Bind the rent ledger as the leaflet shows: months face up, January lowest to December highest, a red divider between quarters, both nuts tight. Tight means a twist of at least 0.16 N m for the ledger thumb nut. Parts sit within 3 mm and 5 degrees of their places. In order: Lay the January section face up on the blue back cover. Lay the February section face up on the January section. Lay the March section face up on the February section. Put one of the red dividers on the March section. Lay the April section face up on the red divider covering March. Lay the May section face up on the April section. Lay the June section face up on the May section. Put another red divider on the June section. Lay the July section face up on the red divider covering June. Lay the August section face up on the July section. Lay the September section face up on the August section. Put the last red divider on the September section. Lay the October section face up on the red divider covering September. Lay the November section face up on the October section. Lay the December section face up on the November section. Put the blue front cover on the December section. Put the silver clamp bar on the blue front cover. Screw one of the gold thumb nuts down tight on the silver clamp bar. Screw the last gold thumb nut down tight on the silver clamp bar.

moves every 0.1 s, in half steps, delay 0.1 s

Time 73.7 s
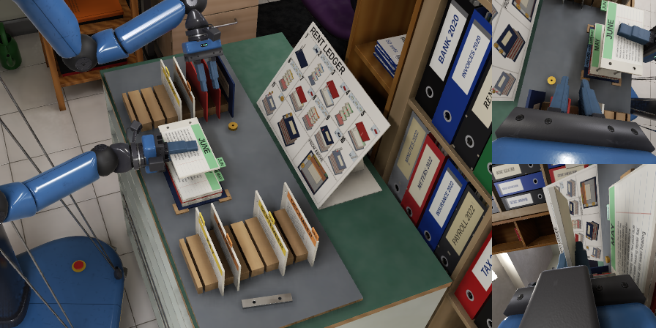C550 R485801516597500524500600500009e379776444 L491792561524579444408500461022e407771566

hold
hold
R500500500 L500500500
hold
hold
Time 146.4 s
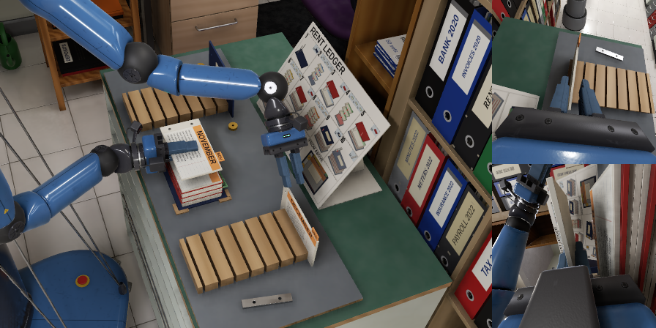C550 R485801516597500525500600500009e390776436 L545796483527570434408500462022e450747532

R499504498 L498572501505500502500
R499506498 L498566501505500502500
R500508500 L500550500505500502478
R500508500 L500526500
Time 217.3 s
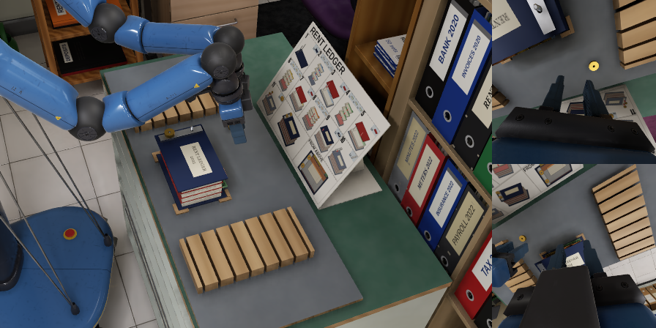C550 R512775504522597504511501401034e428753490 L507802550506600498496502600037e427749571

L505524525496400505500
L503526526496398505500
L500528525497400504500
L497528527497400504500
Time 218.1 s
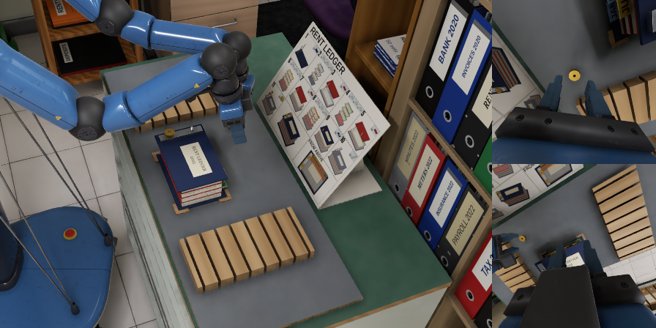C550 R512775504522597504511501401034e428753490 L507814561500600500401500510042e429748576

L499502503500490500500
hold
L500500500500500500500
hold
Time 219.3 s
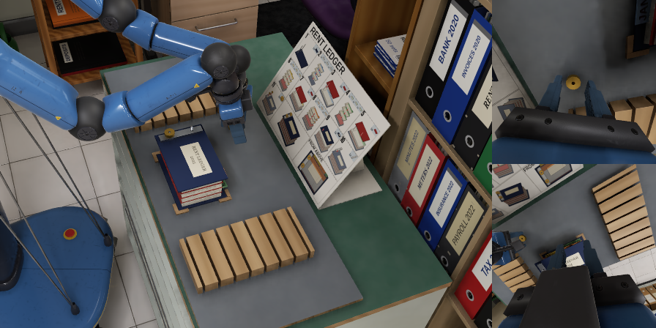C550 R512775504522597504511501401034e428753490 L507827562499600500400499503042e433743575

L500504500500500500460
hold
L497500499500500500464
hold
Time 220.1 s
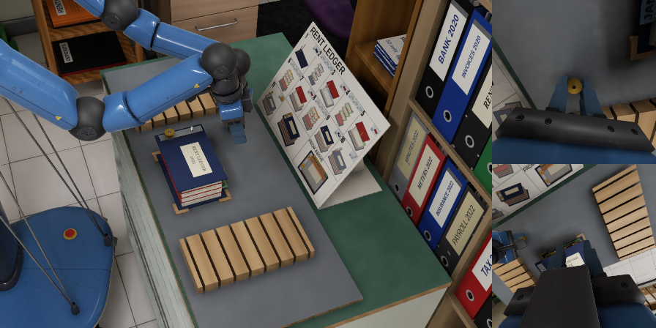C550 R512775504522597504511501401034e428753490 L507825561500600500400500501025e431746575

L502420446498460492500
L485422437496448493500
L464430435496444497500
L439444440497442502500
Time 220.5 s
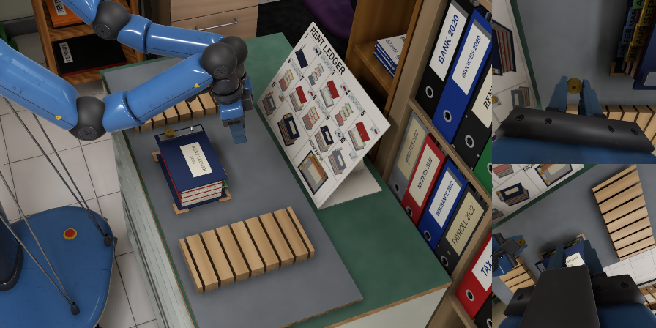C550 R512775503522597504511501401034e428753490 L504807548505600498407504465025e424751571

L422458450497442504500
L406476463498444505500
L399488476499450507500
L413498487500462509500
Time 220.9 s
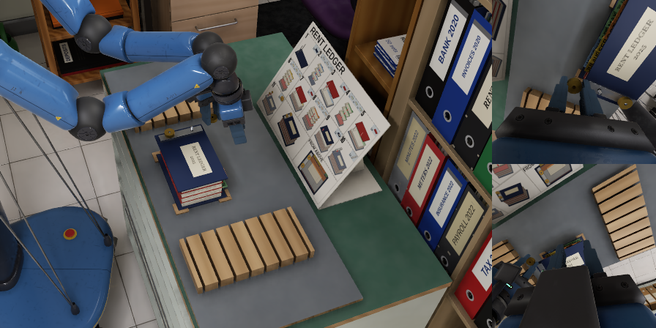C550 R512775503522597504511501401034e428753490 L488800540504600498426502433025e411761569

L434502493502472508500
L464502497
L488502500501496502500
hold
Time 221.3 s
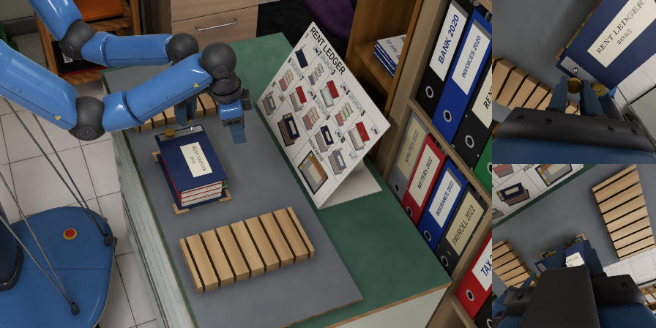C550 R512775504522597504511501401034e428753490 L476800539500600500438500422025e405764570

hold
hold
hold
L507500496
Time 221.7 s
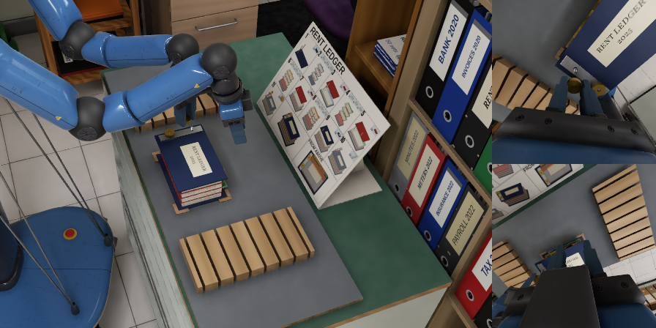C550 R512775504522597504511501401034e428753490 L476801539500600500438500422025e406764570

L515500489
L518500488
L518502488
L511504491
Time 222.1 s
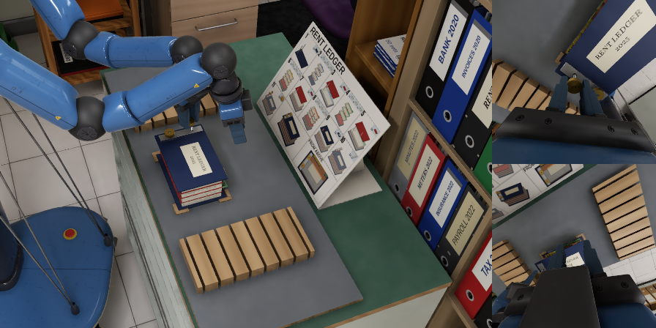C550 R512775504522597504511501401034e428753490 L480801537500600500438500422025e409762568

hold
L498506501
L498508501
L498510501
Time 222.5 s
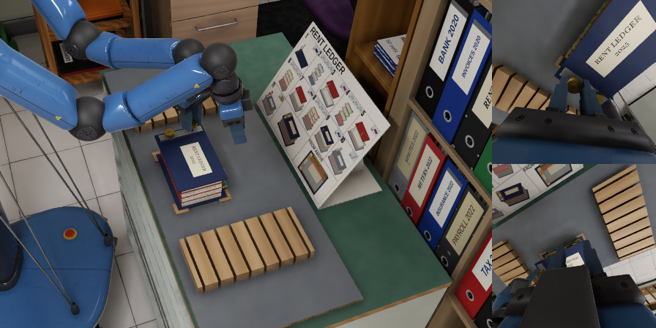C550 R512775504522597504511501401034e428753490 L480802536500600500438500422025e409762568

L500510500
L500510500
L500506500500508500500
L498502501500548500500
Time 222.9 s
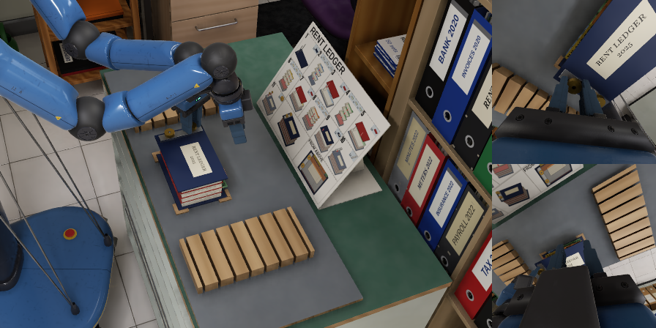C550 R512775503522597504511501401034e428753490 L480804536500600500436500423024e409762568

L498502501500592500500
L500502500500614500500
L500502500500618500500
L500502500500618500500
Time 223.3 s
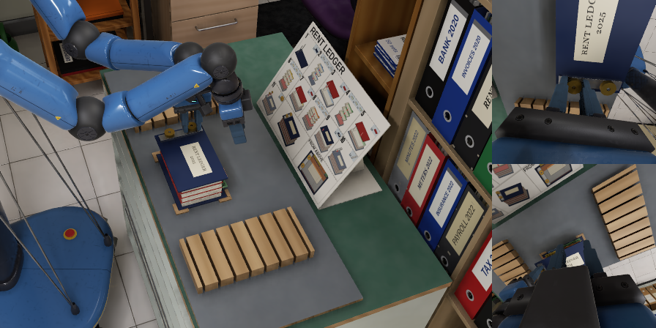C550 R512775504522597504511501401034e428753490 L480804536500600500400500490024e409762568

L501502502500618500500
L501502502500618500500
L500502500500616500500
L500500500500616500500
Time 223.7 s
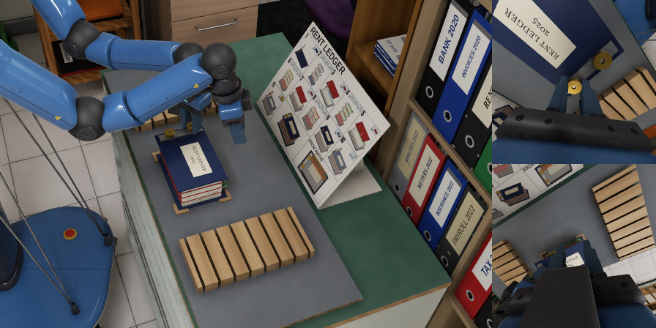C550 R512775503522597504511501401034e428753490 L480804536500600500438500579024e409762568

L500500500500618500500
L500500500500618500500
L500500500502618499500
L500500500500618500500
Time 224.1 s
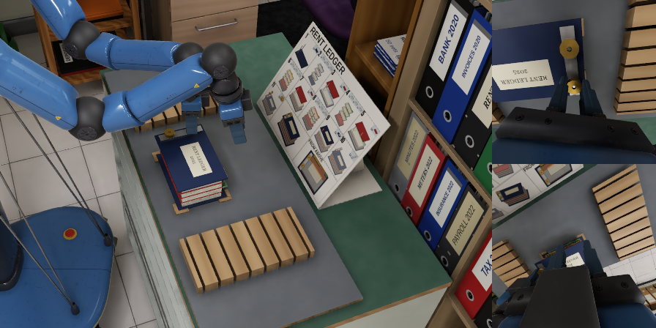C550 R512775504522597504511501401034e428753490 L480805536500600500512500599024e409762568

L500500500500618500500
L500500500500618500500
L500500500500618500500
L500500500499616498500
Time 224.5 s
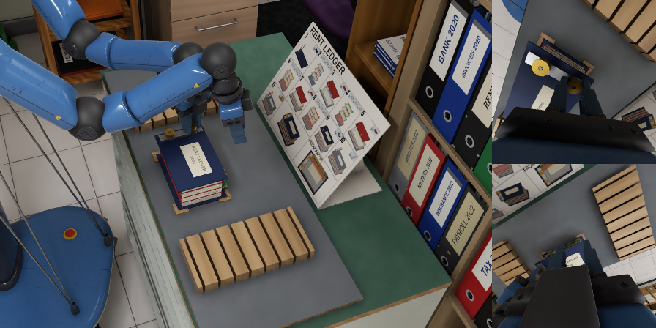C550 R512775504522597504511501401034e428753490 L480805536500600500585500553024e409762568

L500500500500616500500
L500500500500618500500
L500500500499618498500
L500500500500618500500
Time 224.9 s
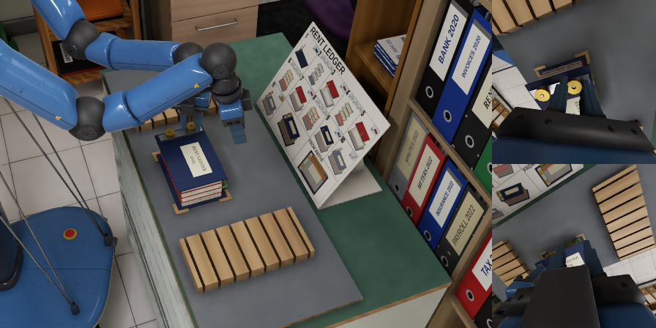C550 R512775504522597504511501401034e428753490 L480805536500600500595500468024e408762568

L500500500500618500500
L498500501499618498500
L498500501500618500500
L498500501500616500500
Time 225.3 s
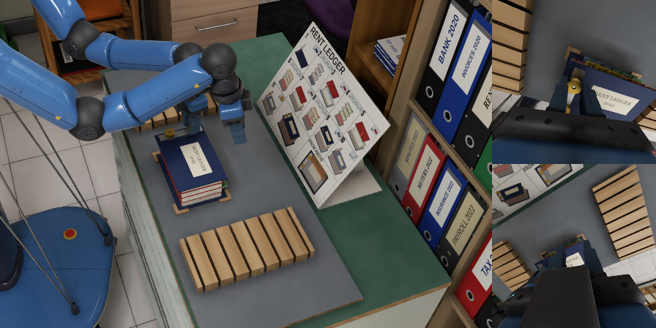C550 R512775503522597504511501401034e428753490 L480805536500600500534500406024e409762568

L498500501500608500500
L498500501500568500500
L498500501500524500500
L498500501500504500500
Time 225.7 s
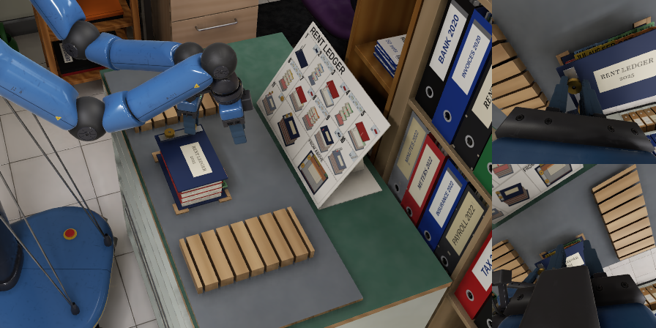C550 R512775503522597504511501401034e428753490 L480805536500600500482500402024e409762568

hold
L498500501500500500510
L498500501500502500507
L498500501500494500500
L498500501500452500500
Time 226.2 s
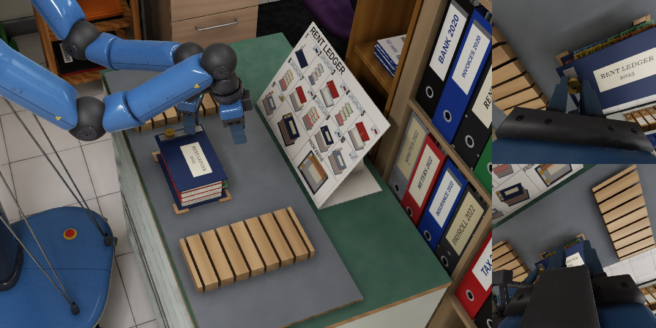C550 R512775503522597504511501401034e428753490 L480805536500600500484500401025e408762568

L498500501500408500500
L500500500500388500500
L502500499500386500500
L501500497500384500500
